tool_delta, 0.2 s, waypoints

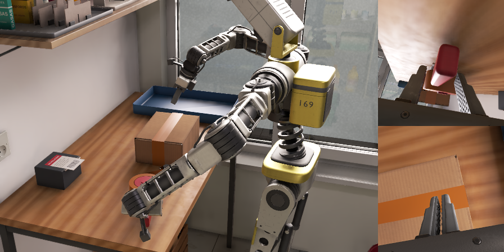R -58 692 1723, -41 91 10, 25 0 97, 5. L -128 831 1174, 5 64 76, -100 0 7, 45. Base. Camera 873, 0 42 91, 100 0 0

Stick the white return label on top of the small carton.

R500500500500500500503 L484501458501503505500 B500500500
